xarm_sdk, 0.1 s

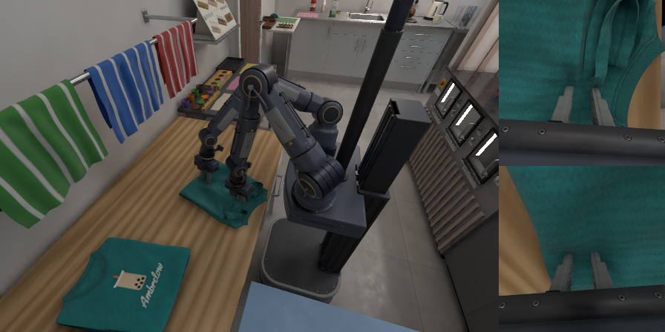R 546 81 841, 7 24 -97, -96 29 0, 24. L 352 145 840, -1 -7 -100, -96 29 -1, 24. Base. Camera 138 738 1650, 20 -69 -69, -96 -28 0
right.set_servo_cartesian([545.9, 81.4, 840.7, 180.0, 14.6, -106.7])
right.set_gripper_position(188)
left.set_servo_cartesian([351.9, 145.2, 839.7, -179.7, -3.9, -106.8])
left.set_gripper_position(186)
base.move(0.0, 0.0, 0.0)

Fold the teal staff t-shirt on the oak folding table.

right.set_servo_cartesian([536.8, 99.1, 837.1, 179.9, 15.6, -100.9])
right.set_gripper_position(190)
left.set_servo_cartesian([337.0, 141.2, 837.9, -180.1, -4.2, -100.9])
left.set_gripper_position(185)
